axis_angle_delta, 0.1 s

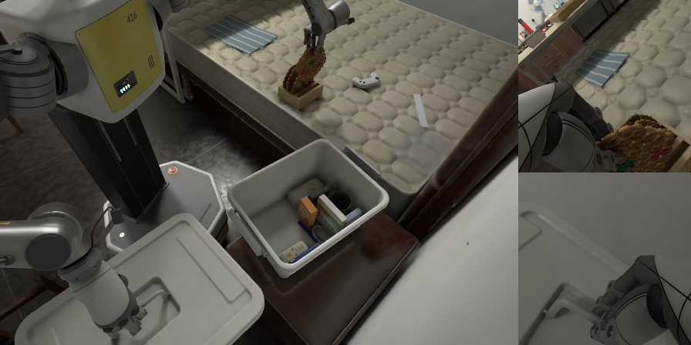R 412 -456 350, 0 0 -100, 89 -45 0, 3, tips 17 40 134, 26 58 136, 7 59 135, -11 47 60. L 416 708 280, -2 1 -100, 79 -62 -2, 3, tips 17 -39 134, 26 -59 135, 7 -59 136, -11 -47 60. Base. Camera 689 -494 993, -24 56 -79, 91 41 1

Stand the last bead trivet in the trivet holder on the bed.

right position: 0.1 0.0 0.1; rotation: 0.99 0.10 -0.05 0.1; gripper: 0.0; thumb: -0.5 1.9 -0.7; index: -0.3 -1.1 -0.4; middle: -0.1 -0.7 -0.3; ring: 0.0 0.0 0.0
left position: 0.1 2.0 -3.0; rotation: 0.16 0.14 0.98 7.8; gripper: 0.0; thumb: -0.2 -1.6 -0.5; index: -0.2 0.7 -0.3; middle: 0.0 0.8 -0.4; ring: 0.0 0.1 0.0
base: 0.0 0.0 0.0
